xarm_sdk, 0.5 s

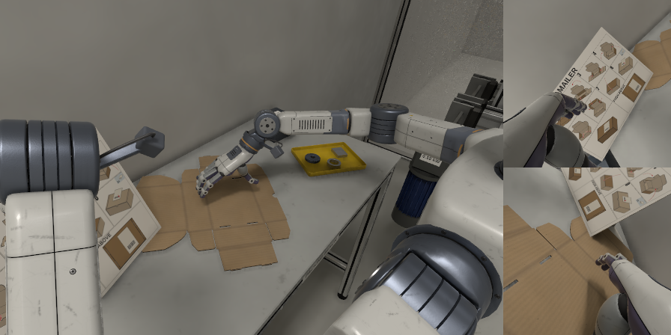R 627 4 41, 1 1 -100, 30 96 2, 96, tips 15 -36 106, 21 130 107, 4 130 108, -13 131 105, -30 124 85. L 429 454 306, 0 0 -100, -100 0 0, 96, tips 15 12 123, 21 -106 124, 4 -106 125, -13 -107 122, -28 -104 102. Base. Camera 41 519 675, 57 -58 -57, -68 -73 7
right.set_servo_cartesian([626.7, 3.5, 40.5, 179.1, 0.2, 162.8])
right.set_gripper_position(850)
right.move_thumb(14.9, -36.3, 105.9)
right.move_index(21.1, 130.0, 107.3)
right.move_middle(3.8, 130.1, 108.4)
right.move_ring(-12.7, 130.6, 104.9)
right.move_little(-30.3, 124.1, 84.6)
left.set_servo_cartesian([429.0, 454.4, 305.6, 180.0, 0.0, -90.0])
left.set_gripper_position(850)
left.move_thumb(15.0, 12.0, 123.1)
left.move_index(21.1, -105.6, 124.2)
left.move_middle(4.0, -106.2, 125.3)
left.move_ring(-12.6, -106.9, 121.5)
left.move_little(-28.1, -104.4, 102.2)
base.move(0.0, 0.0, 0.0)

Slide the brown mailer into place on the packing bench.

right.set_servo_cartesian([626.7, 3.9, -2.1, 179.3, -0.2, 162.3])
right.move_thumb(14.7, -36.6, 106.1)
right.move_middle(3.9, 130.1, 108.5)
right.move_ring(-12.6, 130.3, 105.1)
right.move_little(-30.9, 124.6, 83.7)
base.move(0.0, -0.3, 0.0)
